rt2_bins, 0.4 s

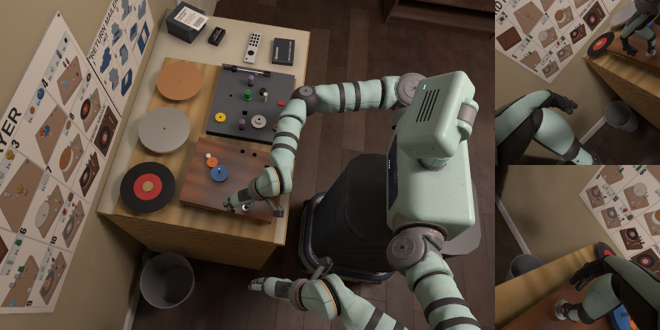R 546 140 86, -2 0 -100, 96 27 -2, 28, tips 11 20 104, 20 61 106, 6 61 105. L 428 359 192, 0 0 -100, -100 0 0, 81, tips 13 10 103, 18 -89 104, 3 -90 105. Base. Camera 521 422 1095, 2 -39 -92, -99 -16 4

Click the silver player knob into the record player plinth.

0 131 126 129 128 128 128 155 129 126 129 128 128 128 128 128 128 128 128 128 128 128 128 0 128 128 128 128 128 128 128 128 128 128 128 128
